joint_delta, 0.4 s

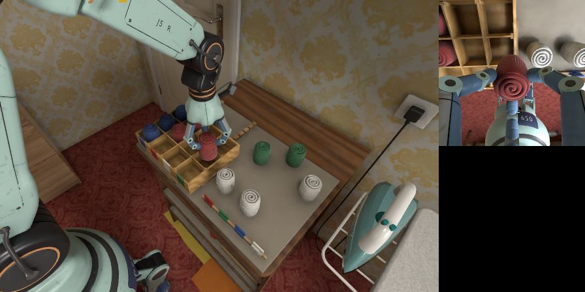R joints -15 8 117 -4 46 129, 377 98 196, 1 0 -100, -38 -93 0, 47, tips 0 -31 146, 27 15 146, -28 16 146. Torso joints 262. Base. Camera 169 -284 684, 35 54 -77, 83 -56 -1

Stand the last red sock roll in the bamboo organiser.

R355493523478494660485t500512496i485491494m515492494 B500500500
